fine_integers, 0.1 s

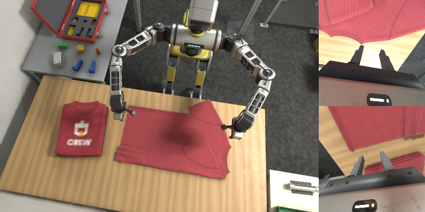R 565 -349 932, 0 0 -100, 100 0 0, 46. L 562 289 932, 0 0 -100, -100 0 0, 47. Base. Camera 926 -77 2104, -36 -5 -93, -17 99 1
56527,-34906,93187,22237,22170,56,4646,56161,28890,93177,-22244,22174,7,4666,0,0,0

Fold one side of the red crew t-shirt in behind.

55627,-34923,93045,22242,22158,67,4646,54261,27522,93082,-22241,22176,-7,4666,0,0,0
